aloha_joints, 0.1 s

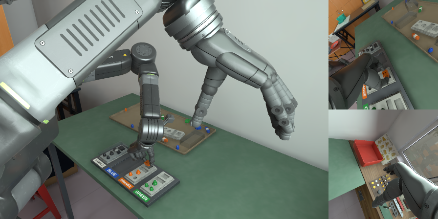R joints 120 32 -78 75 -101 93 -138, 581 -180 472, 0 0 -100, 100 0 0, 96, tips 15 -12 123, 21 106 124, 4 106 125, -13 107 122, -28 104 102. L joints 98 38 -123 114 94 -91 -138, 334 250 47, 17 9 -98, 80 -59 8, 12, tips 15 -28 124, 16 -66 125, 6 -45 63, -10 -43 56, -22 -41 51. Torso joints 253. Base. Camera 529 -522 661, -14 88 -45, 99 14 -3
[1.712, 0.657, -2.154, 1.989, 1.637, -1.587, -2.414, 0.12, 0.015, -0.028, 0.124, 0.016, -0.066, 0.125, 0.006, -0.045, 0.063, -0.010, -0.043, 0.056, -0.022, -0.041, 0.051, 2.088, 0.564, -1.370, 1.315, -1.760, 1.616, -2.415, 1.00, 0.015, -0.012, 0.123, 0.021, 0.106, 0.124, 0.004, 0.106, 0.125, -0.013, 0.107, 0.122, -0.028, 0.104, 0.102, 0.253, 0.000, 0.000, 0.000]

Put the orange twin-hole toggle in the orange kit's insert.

[1.706, 0.654, -2.152, 1.973, 1.647, -1.588, -2.432, 0.00, 0.016, -0.038, 0.122, 0.017, -0.056, 0.123, 0.006, -0.044, 0.063, -0.010, -0.043, 0.056, -0.021, -0.041, 0.051, 2.088, 0.564, -1.370, 1.315, -1.761, 1.616, -2.415, 1.00, 0.015, -0.012, 0.123, 0.021, 0.106, 0.124, 0.004, 0.106, 0.125, -0.013, 0.107, 0.122, -0.028, 0.104, 0.102, 0.253, 0.000, 0.000, 0.000]
